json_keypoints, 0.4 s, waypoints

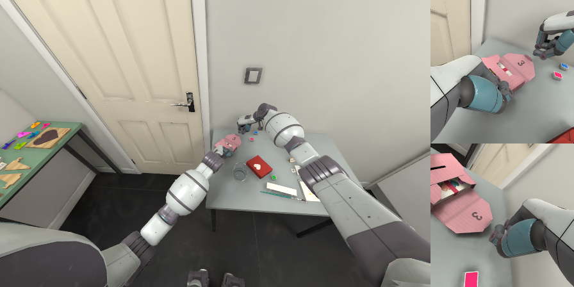R 877 -106 830, 18 -8 -98, 36 93 -1, 0, tips 48 79 127, 29 52 81, 8 50 80. L 658 -25 812, 26 -62 -74, -84 -52 14, 0, tips 47 -80 126, 29 -56 78, 7 -50 80. Base. Camera 116 9 1539, 66 8 -75, 12 -99 0
{"right": {"points": [855.8, -96.5, 947.6, 873.8, -115.7, 830.1, 881.1, -97.1, 829.9], "thumb": [48.4, 78.9, 126.7], "index": [29.5, 52.1, 80.7], "middle": [7.6, 49.8, 80.0]}, "left": {"points": [626.6, 50.1, 900.0, 649.5, -29.9, 812.9, 666.4, -19.5, 810.1], "thumb": [46.6, -80.2, 126.5], "index": [29.1, -56.0, 78.0], "middle": [7.2, -50.2, 80.3]}, "base": [0.0, 0.0, 0.000]}

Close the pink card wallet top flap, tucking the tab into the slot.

{"right": {"points": [855.1, -92.9, 928.9, 876.8, -113.2, 812.2, 884.0, -94.6, 812.0], "thumb": [46.4, 79.9, 125.7], "index": [29.4, 53.1, 79.7], "middle": [7.5, 49.9, 80.5]}, "left": {"points": [626.9, 49.9, 899.5, 649.6, -30.2, 812.5, 666.5, -19.8, 809.6], "thumb": [45.0, -82.2, 124.9], "index": [29.1, -55.5, 77.3], "middle": [7.2, -50.3, 80.3]}, "base": [0.1, 0.0, 0.000]}
